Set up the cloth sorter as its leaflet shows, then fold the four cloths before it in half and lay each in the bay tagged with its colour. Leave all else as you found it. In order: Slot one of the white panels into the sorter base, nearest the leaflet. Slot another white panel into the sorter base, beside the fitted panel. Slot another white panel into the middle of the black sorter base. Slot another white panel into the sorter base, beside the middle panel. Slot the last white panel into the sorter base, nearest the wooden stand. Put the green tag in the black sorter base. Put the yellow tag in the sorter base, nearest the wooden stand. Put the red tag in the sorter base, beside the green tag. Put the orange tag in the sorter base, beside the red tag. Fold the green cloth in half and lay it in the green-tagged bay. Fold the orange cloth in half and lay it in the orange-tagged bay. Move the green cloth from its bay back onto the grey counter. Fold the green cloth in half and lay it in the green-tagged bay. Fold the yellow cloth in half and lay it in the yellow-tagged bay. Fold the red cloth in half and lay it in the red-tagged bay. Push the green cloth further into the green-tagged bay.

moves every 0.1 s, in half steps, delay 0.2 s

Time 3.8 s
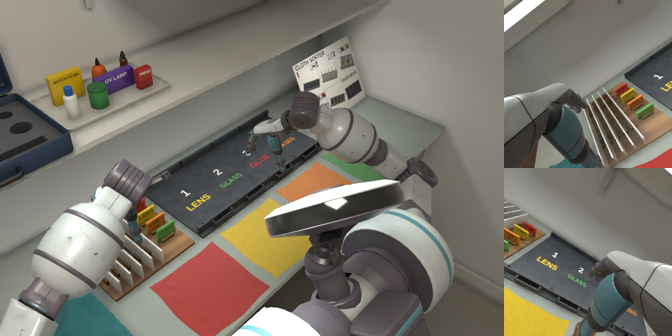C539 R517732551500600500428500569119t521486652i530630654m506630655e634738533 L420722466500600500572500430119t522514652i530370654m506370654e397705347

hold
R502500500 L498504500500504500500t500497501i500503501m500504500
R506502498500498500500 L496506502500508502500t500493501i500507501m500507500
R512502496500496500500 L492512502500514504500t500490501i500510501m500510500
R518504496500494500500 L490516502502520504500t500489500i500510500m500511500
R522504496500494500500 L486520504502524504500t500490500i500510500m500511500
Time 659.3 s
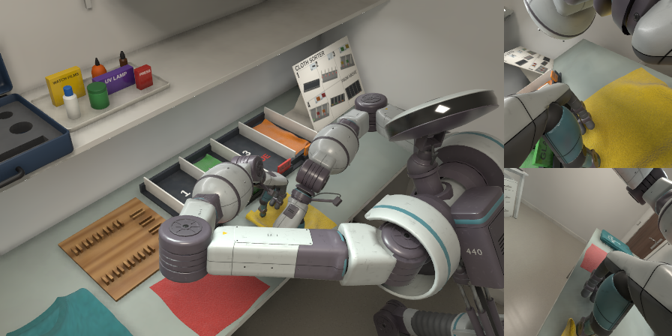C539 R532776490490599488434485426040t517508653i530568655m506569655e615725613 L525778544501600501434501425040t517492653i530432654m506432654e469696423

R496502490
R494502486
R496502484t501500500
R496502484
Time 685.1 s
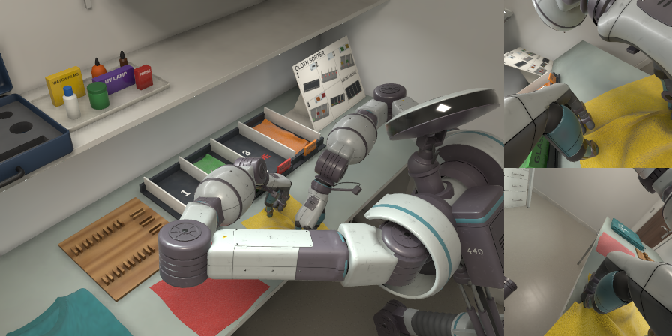C539 R552777504500600500434500425000t518553653i529560653m505566656e632719620 L528778541501600501434501425023t519475655i530432655m506432655e469697421

hold
hold
hold
hold
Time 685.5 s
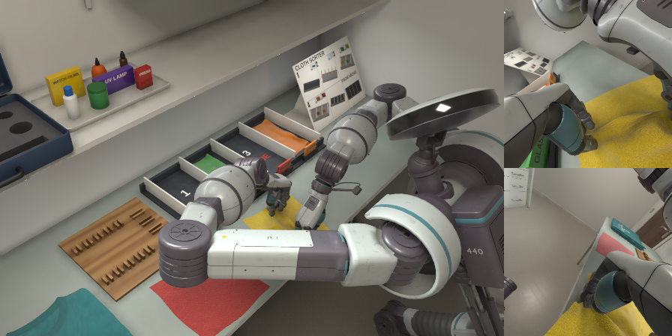C539 R552777504500600500434500425000t518553653i529560653m505566656e632719620 L528777541501600501434502425014t520466656i530432655m506432655e469697421

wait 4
L500502500t501483498i500505500m500504500
L500502498500500502500t501482498i500506500m500505500e500492500
Lt501483498i500507499m500505500e500490502
L500500500t501488498m500505500
Lt502483495i499510497m500504498
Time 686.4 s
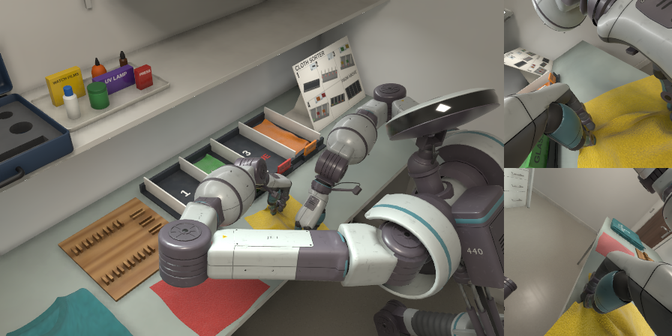C539 R552777504500600500434499425000t518553653i529560653m505566656e632719620 L528778541501600501434501425001t521456655i530434656m506435655e469697421

Lt503473491i499516494m501507496
Lt504465486i498522490m501510494
hold
hold
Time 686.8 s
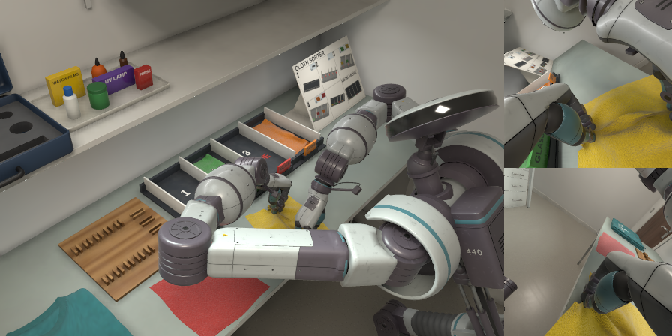C539 R552777504500600500434499425000t518553653i529560653m505566656e631719620 L528777541500600501434501425000t521453655i530435655m505437655e469696421

Li495517492
hold
hold
Lt505468487
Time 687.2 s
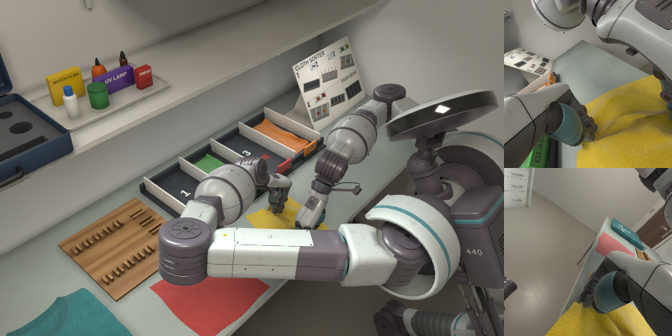C539 R552777504500600500434499425000t518553653i529560653m505566656e631719620 L528777541500600501434501425000t519452655i533440654m505439653e469696421

hold
R500502502 L498500498
R502498504 L498498498
R504494506 L496494496
R504490506 L496490494
R504484506498500502500 L496486492
R506482506 L496484492
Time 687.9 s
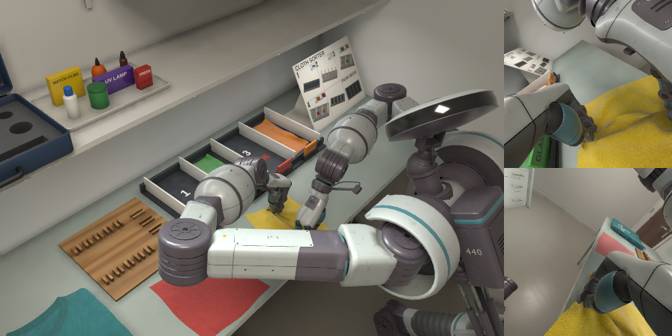C539 R552777505500600499434500425000t518553653i529560653m505566656e632719621 L528777540501600501434501425000t519451654i532440654m505439653e469696420

R506482506 L494482494500502498500
R504482506 L494482494
R502482504 L494482496
R504482504 L496482496
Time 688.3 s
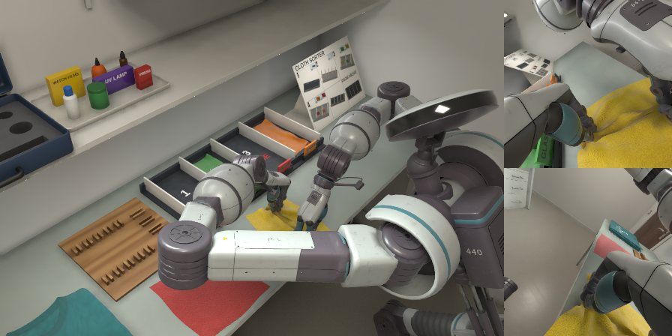C539 R553773506499600499434498425000t518553653i529560653m505566656e635717621 L527773539501600501434501425000t519451654i532441654m505439653e470695417

R504480504 L496482496
R504480504e504480502 L496482496
R502482502e504480504 L496482496
R502482502 L496482496
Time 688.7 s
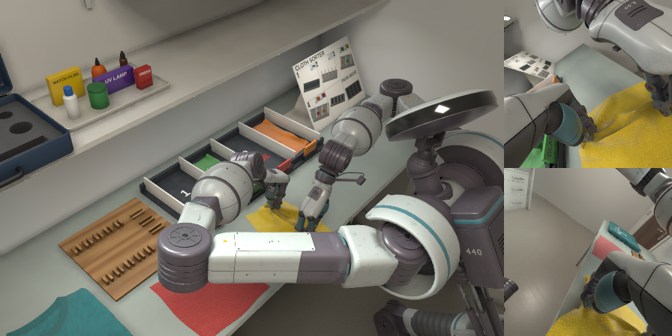C539 R554769507499600499434498425000t518553653i529560653m505566656e636715622 L526769538501600501433502425000t519451654i532441654m505439653e470694415

R502484504 L496484496e502488494
R502486504 L498486496
R502490502 L498488498
R502494502 L498494498
